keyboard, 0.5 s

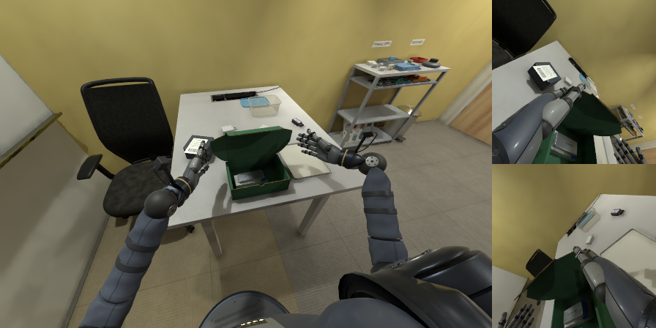R 196 386 468, -99 11 4, 6 22 97, 30, tips 56 104 74, 26 144 97, 4 155 101, -17 144 98, -40 123 85. L -89 386 399, 87 12 48, 49 -21 -84, 39, tips 73 -89 82, 26 -139 102, 4 -146 109, -16 -139 103, -37 -116 93. Camera 1304, 0 71 71, 100 0 0

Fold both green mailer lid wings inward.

R> a3 f1 w9 i1 x1 middle 0 -2 2 L> a1 f1 w9 i1 x11 thumb -1 0 0 index 0 -1 -3 middle 0 -2 -3
